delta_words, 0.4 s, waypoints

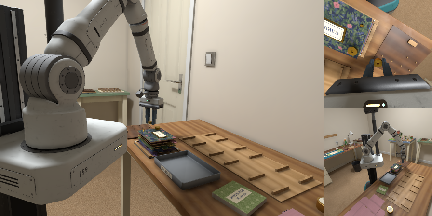R -42 286 976, 0 100 1, -86 0 51, 23. Base. Camera 363, 1 22 98, 100 -4 0

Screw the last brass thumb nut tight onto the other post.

R left 6 up 8 near 20 ccw 35 close 8 B500500500
